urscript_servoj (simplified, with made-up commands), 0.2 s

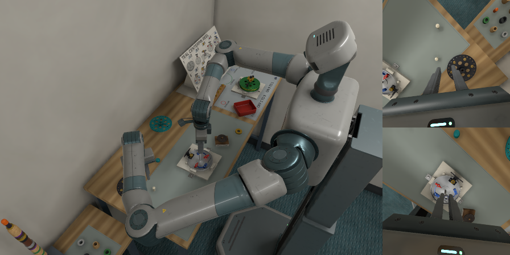R joints 82 14 -102 115 -103 81 73, 452 18 101, -1 0 -100, 49 -87 0, 15. L joints 62 44 -71 98 71 -91 12, 605 271 80, -1 -1 -100, 63 78 -2, 34. Torso joints 835. Base. Camera 84 754 1139, 33 -59 -73, -87 -49 -1
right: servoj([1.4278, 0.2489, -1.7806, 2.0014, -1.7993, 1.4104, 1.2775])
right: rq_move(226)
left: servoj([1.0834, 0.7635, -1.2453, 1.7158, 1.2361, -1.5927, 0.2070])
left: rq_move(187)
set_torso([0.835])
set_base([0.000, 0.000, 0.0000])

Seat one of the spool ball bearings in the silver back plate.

right: servoj([1.4183, 0.2390, -1.7832, 1.9919, -1.8118, 1.4032, 1.2764])
right: rq_move(255)
left: servoj([1.0896, 0.7006, -1.2286, 1.4657, 1.2138, -1.5436, 0.1701])
set_base([0.000, 0.000, -0.0001])
